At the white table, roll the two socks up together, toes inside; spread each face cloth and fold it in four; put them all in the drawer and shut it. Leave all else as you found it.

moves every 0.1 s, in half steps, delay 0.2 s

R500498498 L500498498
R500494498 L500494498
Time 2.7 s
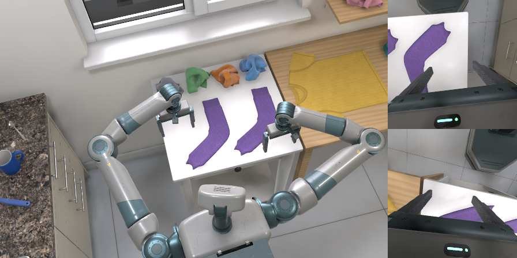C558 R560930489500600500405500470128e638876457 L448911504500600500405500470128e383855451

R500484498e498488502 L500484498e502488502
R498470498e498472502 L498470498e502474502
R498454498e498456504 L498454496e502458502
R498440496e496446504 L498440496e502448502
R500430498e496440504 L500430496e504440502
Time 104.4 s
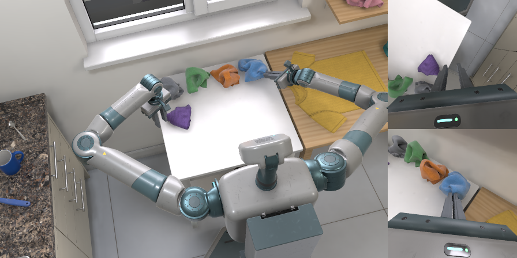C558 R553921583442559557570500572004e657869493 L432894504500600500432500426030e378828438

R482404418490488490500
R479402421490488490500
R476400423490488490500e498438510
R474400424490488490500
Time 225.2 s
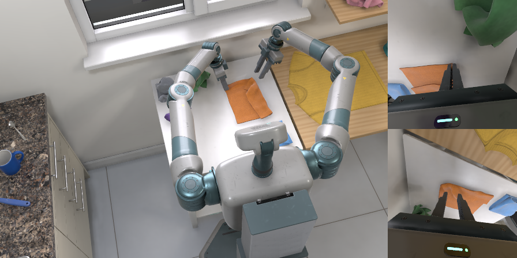C558 R545917580467593486545503411032e623850526 L505935576524597489479516596003e456853505

R505492458516480491500
R503494468512486494500 L499496496
R503496476507490495500
R501498486
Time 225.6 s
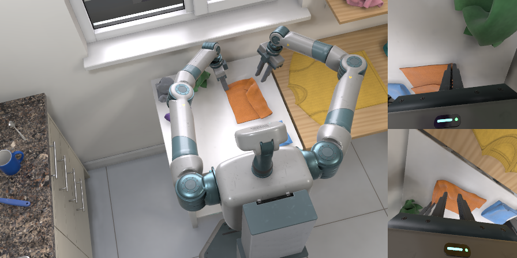C558 R546915574473596493557510418032e629846523 L505935576524597489479516596003e457852506

hold
hold
hold
R498498498502498500500
R497498497502494498500 L499498496501500496500
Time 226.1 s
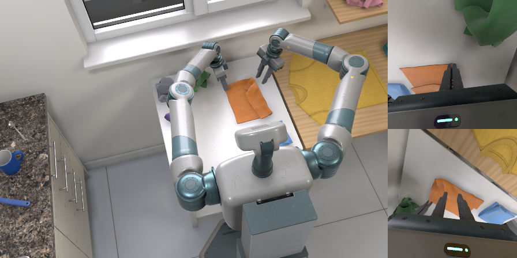C558 R546915572475597494559511420032e630845523 L505935576524597489479516596003e457852506

R497498497505486497500 L499496496503500495500
R496498499507480495500 L499496496504498491500
R494498499510470494500 L499496496505498485500
R494500501513462495500 L499498496506498481500
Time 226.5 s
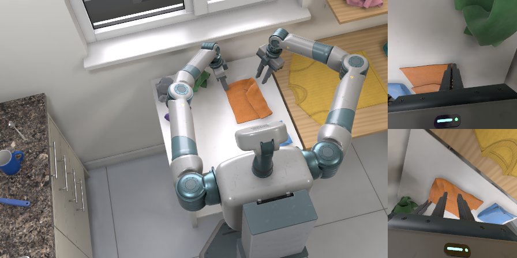C558 R546915572476597495563512423032e630845523 L505935576525596490479515597003e456852505

R492500500514458493500 L501498496507498479500
R491502502516456493500 L500498498509498479500
R491502502514456491500 L501496496509496479500
R491504502516456491500 L503496497509496479500
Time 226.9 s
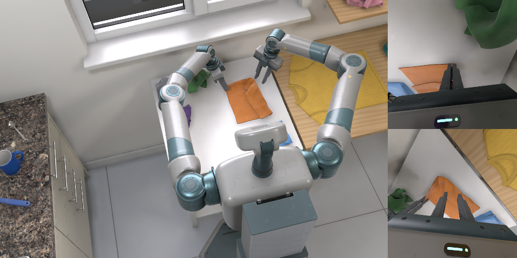C558 R545915572480598497578514438032e628845524 L505935576535594494479514597003e448853504

R489504502514456493500 L501496496507496479500
R489504502516456493500 L500496498507498479500
R489506502514456493500 L502496498507498477500
R487506501516456491500 L502496498509498477500
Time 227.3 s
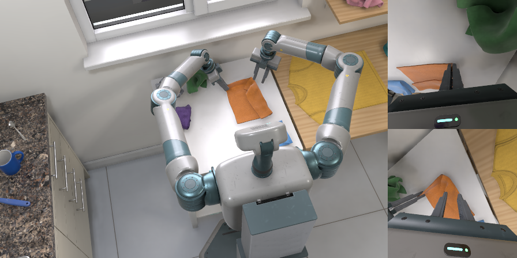C558 R544916573484599500591515461032e625844525 L506935576545589499479512597003e439855502

R487506503516454491500 L503494497509498479500
R485506503516454491500 L502494498509498479500
R487506503512456492500 L502494498506498481500
R485506503510456492500 L502494498505498485500
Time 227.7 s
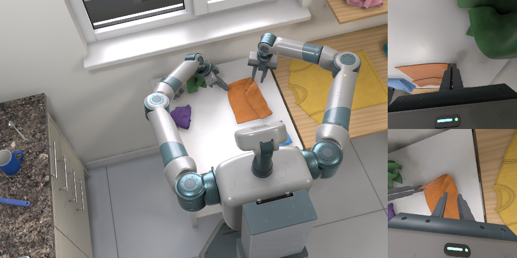C558 R542918573488599506598512487032e623844526 L506934576555583503479510597003e433860499

R483508502506454493500 L500494498504498491500
R481508502504454493500
R479508501500454492500
R479508503500454490500
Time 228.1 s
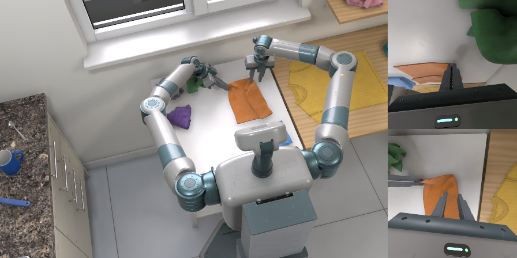C558 R539919574491599508599508513032e620844527 L506934577561579506479509597003e428863497

R475510503500454490500 L500498498
R475512503500454490500
R475514503500454492500e454504512
R477516503500454492500e455504510
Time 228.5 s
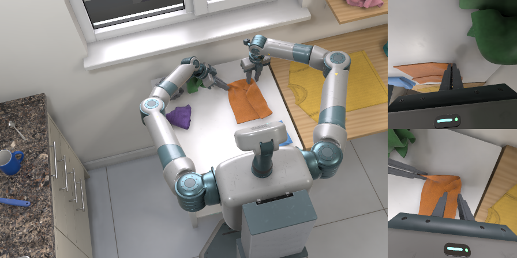C558 R536921575494600506593503538032e614845528 L506934577562578506479509597003e428863497

R479520503500454492500
R481522504500454490500
R483528502500454490500
R487530501500454490500
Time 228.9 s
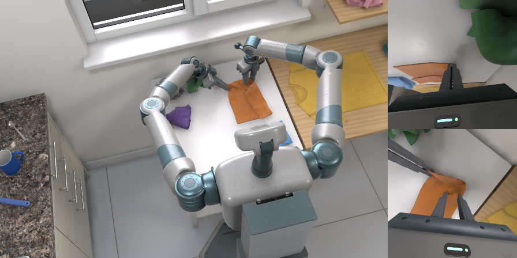C558 R532924576498600504580499561032e608845530 L506934577562578506479509597003e428864497

R492530500500460492500
R496528499499468494500
R498526498501480496500
R500522498
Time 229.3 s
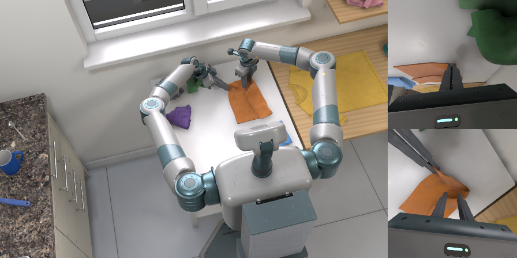C558 R530929577502600504562496578032e602848531 L506934577562578506479509597003e428863497

R500516498
hold
hold
hold
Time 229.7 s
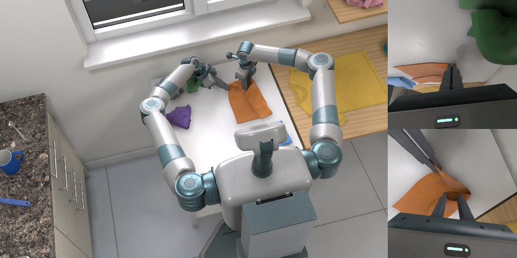C558 R530933577503600504557495582032e601850531 L506934577562578506479509597003e428863497

hold
hold
hold
L503498497
R502498498
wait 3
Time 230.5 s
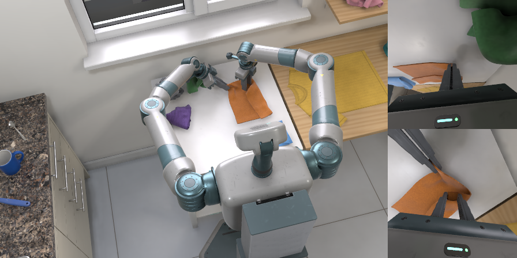C558 R530933577503600504557495582032e601850531 L507934576562578506479509597003e428864497

hold
R499500496
R497504495
R495512493
R495518495
R497518495
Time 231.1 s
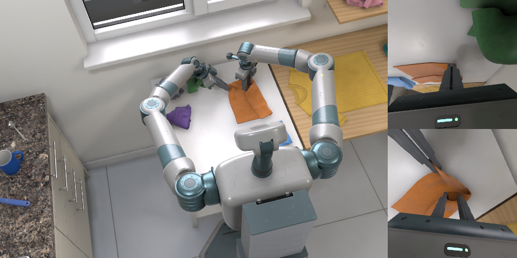C558 R530934577503600504557495582032e601850531 L507934576562578506479509597003e428864497

R498514498
hold
hold
hold
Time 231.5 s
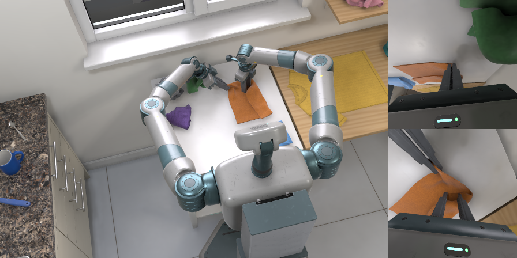C558 R530937576503600504557494582032e600852531 L507934576562578506479509597003e428864497

R498502498500500500495
hold
R501502496500500500495
R501500496
R501500496500500502495
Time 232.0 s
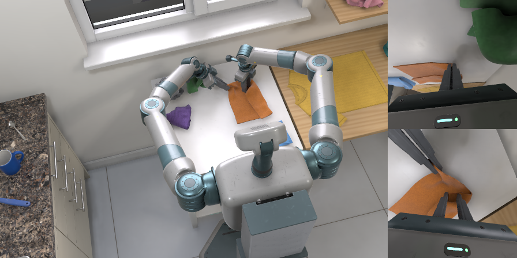C558 R529937576503600505557494582027e600852531 L507934576562578506479509597003e428864497

hold
R500500498498500500495
hold
R500500498500500500495
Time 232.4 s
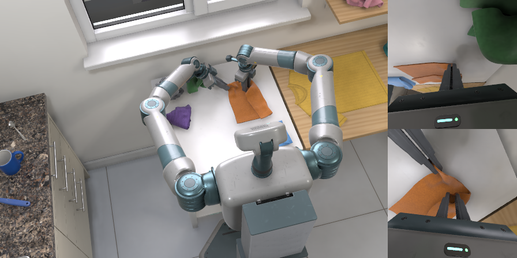C558 R529937576503600505557494582018e600852531 L507934576562578506479509597003e428864497

hold
R500500498500500500497
hold
R500502498500500500497
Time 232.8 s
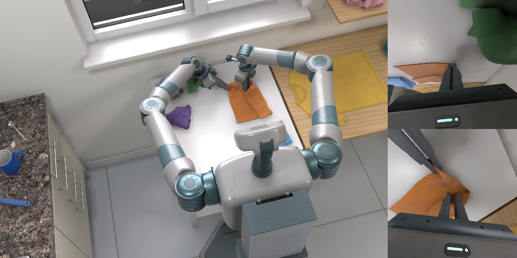C558 R530937576503600505557494582012e600852531 L507934576562578506479509597003e428864497

hold
R499504496500498502497
hold
hold
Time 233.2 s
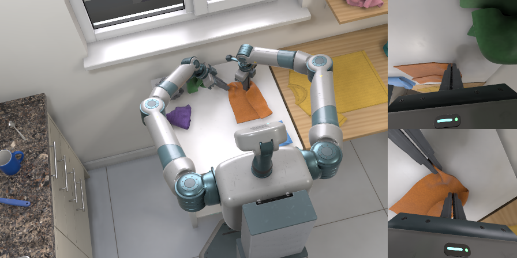C558 R530937576503600505557494582005e600852531 L507934576562578506479509597003e428864497

R499502496500500500500
hold
R501502496500500500505
hold
R502498498 L498496498
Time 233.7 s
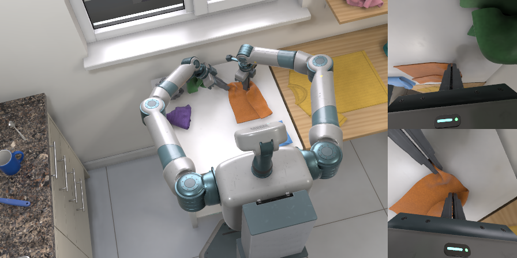C558 R529937576503600505557494582003e600852531 L507934576562578506479509597003e428864497

R506490499499498504500
R514476503499494506500
R521460507498490510500 L498496498
R530440511497484514500 L499492496
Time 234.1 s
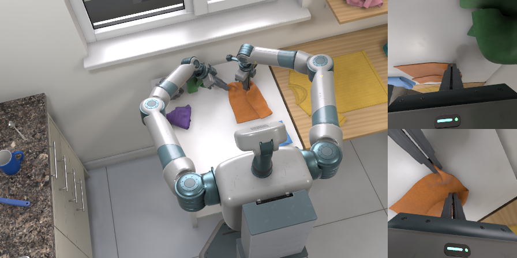C558 R530936576502600504556495582004e600852531 L507934576562578506479509597003e428863497

R540426515496480516500 L497488495
R544422516498476520500 L497484497501500504500e507484506
R548428515499472522500 L497480497502500509500e506470508
R550434515501470523500 L497470497503500515500e510458510
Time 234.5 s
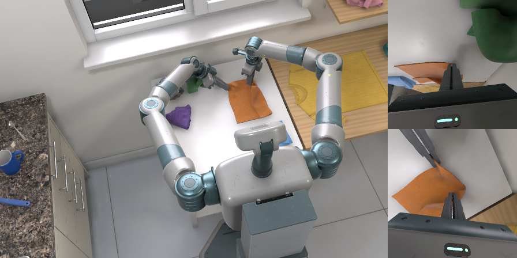C558 R535927579494600503549500587004e608849530 L506933576562578506479509597003e427863497

R552440516501468525500 L497462493502500517500e508452510
R552442516501468525500 L497450493504502519500
R550444515501468525500 L495442493504502519500
R546444514503468523500 L495436493504502519500
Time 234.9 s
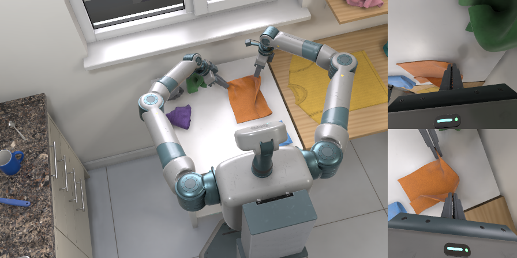C558 R543916581481598501533505594004e620846527 L506928576556583508478506597003e427857497

R541444511503468523500 L495432495502500517500
R531440509505468524500 L497428495504500517500
R525434508508470526500 L497426497506500518500e516432504
R517428506512472527500 L497420497508500518500e516424502
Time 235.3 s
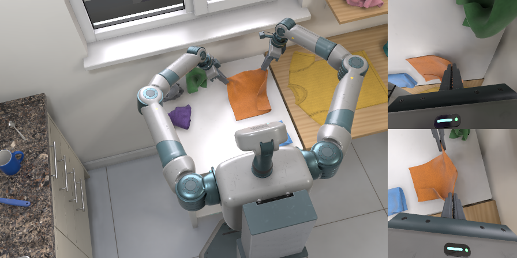C558 R551908584468595497515508599004e629846523 L505918575547588509478502598003e428846498

R515422507516476528500 L495414497510500519500
R511418507519478527500 L494406499510498519500
R509416506519478527500 L494402499512498519500
R505416505517480526500 L496400499511498517500e522422493
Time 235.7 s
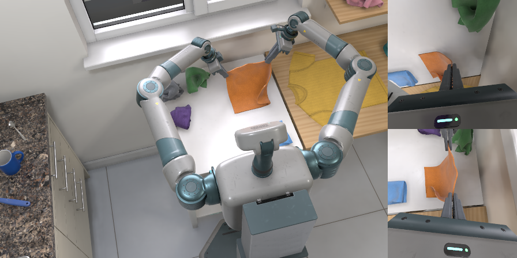C558 R554896586454589498499502600004e636846520 L505906575538592513478495597003e429834498

R505416505517480526500 L496400499511500517500
R501416504517480524500e512490492 L498398500511500517500e521454497
R500418502517482524500 L498400500511500517500e529434490
R498426502514484520500 L498410500509498514500e529438490
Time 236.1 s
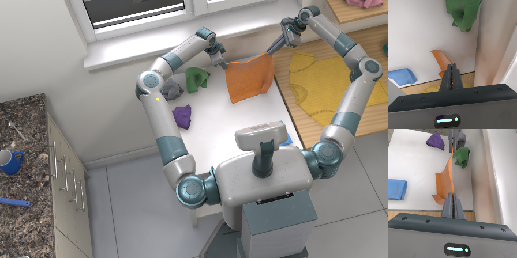C558 R555883587442581500488491599004e641845517 L505890576528594519478487597003e431821496

R498438500511488517500 L496424501508498510500e527440490
R498456500508490512500 L496444499505498507500
R497472497505494507500 L496464499503500505500
R496484499503496505500
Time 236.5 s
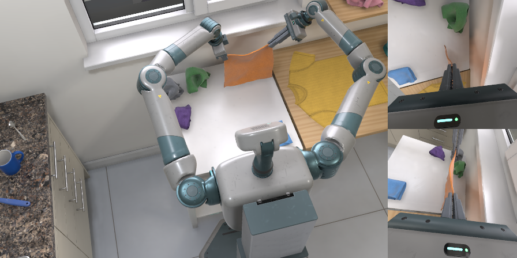C558 R555872588433574501481481596004e643843516 L505876576521595524479480596003e435810494

L498490498
hold
hold
hold
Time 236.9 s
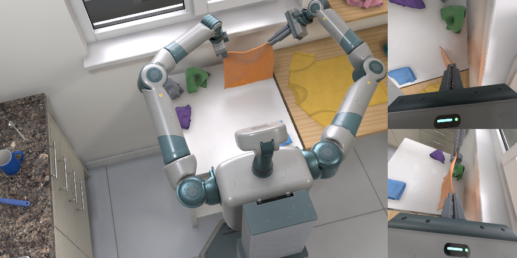C558 R555869588431573501479479596004e643843516 L504873576519595525479479596003e436807494

hold
hold
R497498495
L497498497
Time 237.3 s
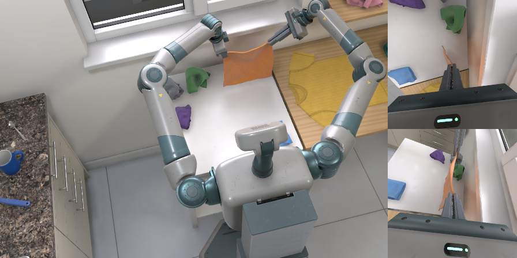C558 R555869588431572501479479596004e643843516 L504872576519595525479479596003e436807494

hold
hold
hold
hold
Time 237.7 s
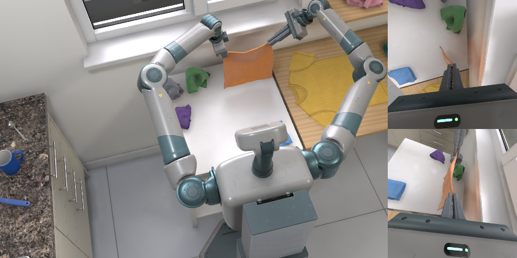C558 R555869588431572501479479596004e643843516 L504872576520595525479479596003e436807494

hold
hold
hold
hold
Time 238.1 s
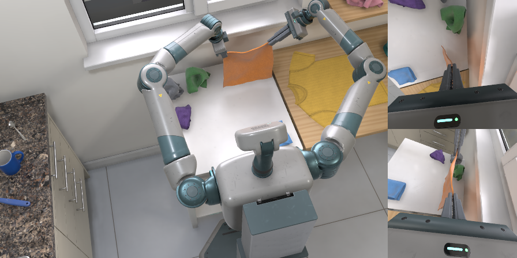C558 R555869588431572501479479596004e643843516 L504872576520595525479479596003e436807494

hold
hold
hold
hold
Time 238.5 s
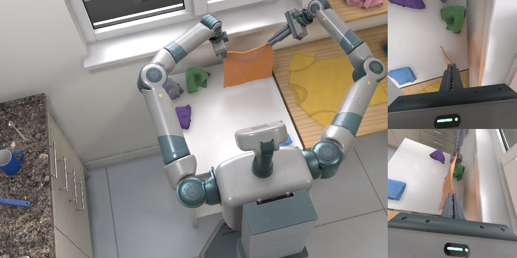C558 R555869588431572501479479596004e643843516 L504872576520595525479479596003e436807494

hold
hold
hold
hold
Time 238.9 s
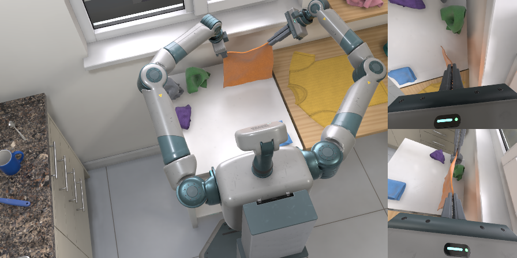C558 R555869588431572501479479596004e643843516 L504872576520595525479479596003e436807494

hold
hold
hold
hold
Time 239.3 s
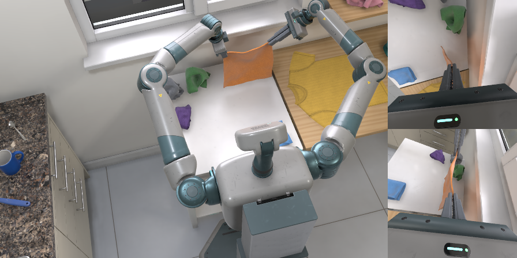C558 R555869588431572501479479596004e643843516 L504872576520595525479479596003e436807494

hold
hold
R496498501 L496500501
R496502507 L494502509502500500500
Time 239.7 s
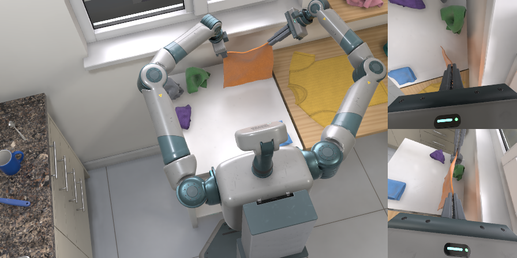C558 R555869588431572501479479596004e643843516 L504872576520595525479479596003e436807494

R493508521 L491510521
R491518531 L489518530504500501500
R490534537500500498500 L488536534506500501500
R491552533 L489550532510498502500
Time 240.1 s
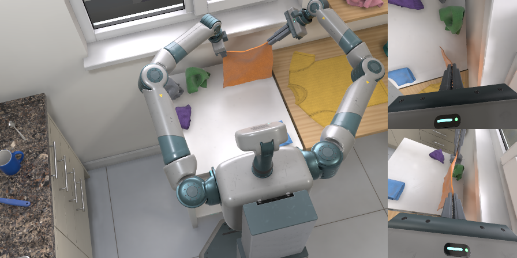C558 R554870590431572500479479596004e642843517 L503873578519595525480479596003e436808494

R495564511 L493564511510500502500e494530509
R503570488504502501500 L501570488510500500500e481522502
R508570467506500501500 L506570466510500500500
R511568453508500502500 L509568453510500500500
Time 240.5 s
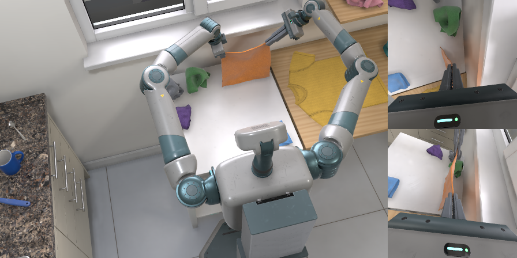C558 R553879595432573500479480596004e637846519 L502882583518594529479475595003e437813496

R510564445508500502500 L510564447510500502500
R511562441508500502500 L511560443510500502500
R512558439508500502500 L511558441508500502500
R513554435508500502500 L512554437508500502500e487498493
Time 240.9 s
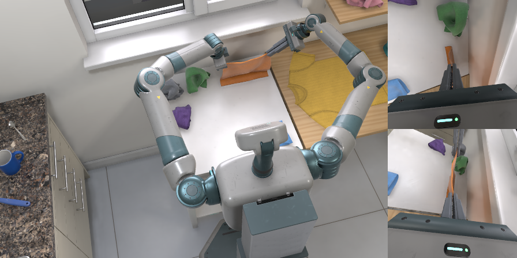C558 R555890588431572504479476595004e645853514 L504893577517592534479469593003e432814495

R513552433508498502500 L511552435508500502500
R513554433508498502500 L511550435510500502500
R513554433 L512552437510500502500
R513556435505500503500 L512554439508500502500
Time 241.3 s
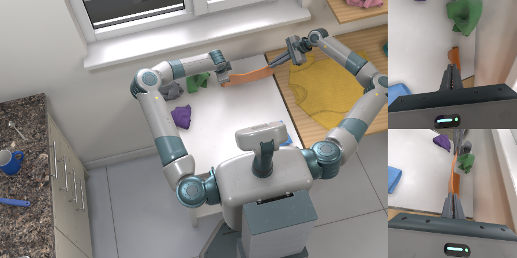C558 R557900578430572507480471594004e655858506 L506903567516591539480464591003e429814493

R512556437506500501500e541514456 L512556439508500502500
R513556435506500501500 L512556439508502502500
R513554435506500501500 L512554437508502502500
R513554435506500501500 L512554437508500502500
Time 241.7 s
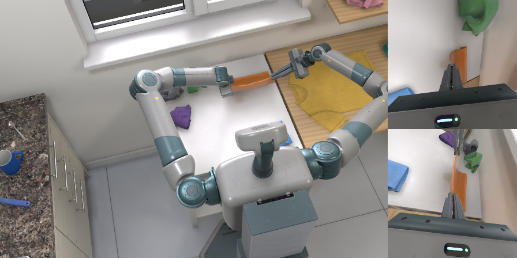C558 R559909568430570509480468592004e663861498 L508912557515589543480460589003e428815494

R513556435506500501500 L512552437508500502500
R513554433506498501500 L515550436508500502500
R514552431506498501500 L513550435506500501500e507546514
R514550431506498501500 L513548433506500501500e507544514
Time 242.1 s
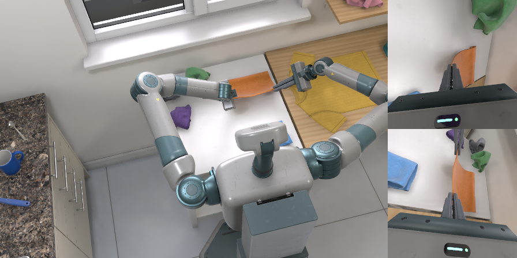C558 R562919558429570512480464591004e669863491 L510921547514587547481456588003e428820495

R514550429506500501500 L513546433506500501500e513546513
R514548431 L513544433506500501500e515550514
R512542437504500501500 L512538439506500501500e511544513
R510532447 L510530449e512538511
